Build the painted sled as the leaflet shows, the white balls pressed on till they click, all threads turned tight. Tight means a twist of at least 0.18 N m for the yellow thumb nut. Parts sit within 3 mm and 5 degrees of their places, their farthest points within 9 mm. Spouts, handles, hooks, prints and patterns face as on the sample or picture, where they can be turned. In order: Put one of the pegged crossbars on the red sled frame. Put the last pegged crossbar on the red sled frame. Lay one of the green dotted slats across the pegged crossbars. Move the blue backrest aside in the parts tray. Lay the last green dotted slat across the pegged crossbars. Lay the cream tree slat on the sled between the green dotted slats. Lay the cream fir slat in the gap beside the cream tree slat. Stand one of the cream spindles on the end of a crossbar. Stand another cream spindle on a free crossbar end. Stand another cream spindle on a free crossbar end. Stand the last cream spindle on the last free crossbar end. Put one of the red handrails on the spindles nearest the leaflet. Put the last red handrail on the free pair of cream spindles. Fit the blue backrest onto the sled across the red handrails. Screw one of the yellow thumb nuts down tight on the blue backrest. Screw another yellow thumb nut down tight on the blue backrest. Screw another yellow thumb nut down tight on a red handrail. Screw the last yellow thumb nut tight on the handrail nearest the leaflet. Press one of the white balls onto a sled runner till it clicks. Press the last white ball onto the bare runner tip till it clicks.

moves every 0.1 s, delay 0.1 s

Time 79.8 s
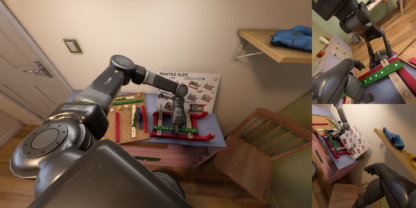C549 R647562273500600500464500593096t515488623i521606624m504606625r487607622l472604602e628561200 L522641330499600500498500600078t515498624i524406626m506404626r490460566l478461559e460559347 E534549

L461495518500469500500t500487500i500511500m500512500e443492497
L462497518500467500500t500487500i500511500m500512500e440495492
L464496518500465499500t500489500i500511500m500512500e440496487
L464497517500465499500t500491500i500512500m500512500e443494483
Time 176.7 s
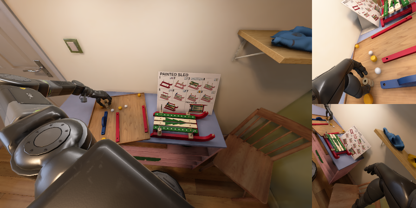C549 R648562273500600500464500593096t515488623i521606624m504606625r487607622l472604602e629561200 L402651380500600500415500448028t515475625i524432625m506431626r490460566l479461559e386555310 E534549

hold
L500500499500500501500
hold
hold
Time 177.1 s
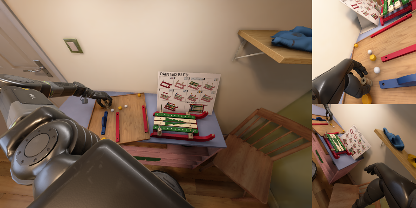C549 R648562273500600500464500593096t515488623i521606624m504606625r487607622l472604602e629561200 L402652380500600500415500447028t515475625i524432625m506431626r490460566l479461559e387556310 E534549

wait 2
Lt500496500i500502501m501504500
Lt500494500i500504501m501506500
Li500505500
Lt500495500i500508500m500506500
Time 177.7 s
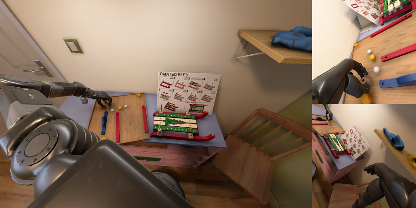C549 R648562273500600500464500593096t515488623i521606624m504606625r487607622l472604602e629561200 L402652380499600500415499447023t515472625i524433626m507435626r490460566l479461559e387556310 E534549

Lt500495500i500507500m500506500
Lt500500499i500507499m500501499
Lt500500499i500508499
Li500507499
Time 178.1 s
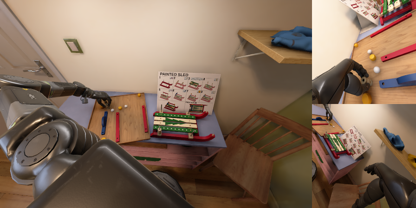C549 R648562273500600500464500593096t515488623i521606624m504606625r487607622l472604602e629561200 L402652380499600500415499447015t515470625i524442626m507438627r490460566l479461559e386556310 E534549

Lt501496499i499500499m499503499
Lt501490498i499500499m499505499r500500499l500500499
Lr500500497l500500497
Lt501490498i499503499l501500497
